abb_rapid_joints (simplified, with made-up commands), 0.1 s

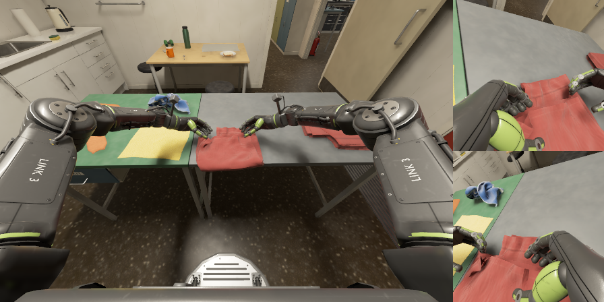R joints 96 22 -141 53 21 40 163, 635 -83 869, -29 80 -53, 95 17 -27, 52, tips 15 14 124, 21 80 126, 4 80 125, -13 81 122, -28 83 109. L joints 96 23 -141 55 21 40 161, 627 88 866, -30 -80 -52, -94 18 27, 52, tips 15 -14 124, 21 -80 125, 4 -81 125, -13 -81 121, -28 -83 110. Torso joints 361. Base. Head 0 48. Camera 104 0 1328, 67 0 -74, 0 -100 0
T_ROB_R: MoveAbsJ [96.4,21.6,-141.0,53.2,20.7,39.6,162.6], v10, fine, tool0;
T_ROB_R: g_MoveTo 51.7;
T_ROB_R: Set_thumb [14.8,13.6,124.4];
T_ROB_R: Set_index [21.2,80.3,125.7];
T_ROB_R: Set_middle [3.5,80.4,125.1];
T_ROB_R: Set_ring [-12.8,80.8,121.6];
T_ROB_R: Set_little [-27.7,83.3,109.2];
T_ROB_L: MoveAbsJ [96.3,22.8,-141.0,54.5,20.8,40.2,161.5], v10, fine, tool0;
T_ROB_L: g_MoveTo 51.9;
T_ROB_L: Set_thumb [15.1,-13.7,124.1];
T_ROB_L: Set_index [21.1,-80.3,125.2];
T_ROB_L: Set_middle [4.0,-80.8,124.9];
T_ROB_L: Set_ring [-12.7,-80.9,121.2];
T_ROB_L: Set_little [-27.5,-83.1,109.6];
Set_torso [361.4];
Set_base [0.0,0.0,0.0];
Set_head [0.0,47.9];

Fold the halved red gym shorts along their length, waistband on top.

T_ROB_R: MoveAbsJ [96.9,23.3,-139.7,54.2,19.5,38.0,159.6], v80, fine, tool0;
T_ROB_R: g_MoveTo 56.2;
T_ROB_R: Set_thumb [14.8,11.8,124.3];
T_ROB_R: Set_index [21.1,81.7,125.7];
T_ROB_R: Set_middle [3.6,82.6,125.1];
T_ROB_R: Set_ring [-12.8,82.8,121.6];
T_ROB_R: Set_little [-27.6,84.5,109.2];
T_ROB_L: MoveAbsJ [97.0,24.2,-140.0,55.4,19.7,38.7,159.1], v80, fine, tool0;
T_ROB_L: g_MoveTo 56.1;
T_ROB_L: Set_thumb [15.1,-10.9,124.1];
T_ROB_L: Set_index [21.1,-81.7,125.2];
T_ROB_L: Set_middle [4.1,-82.3,124.9];
T_ROB_L: Set_ring [-12.7,-82.7,121.2];
T_ROB_L: Set_little [-27.5,-84.9,109.6];
Set_torso [360.5];
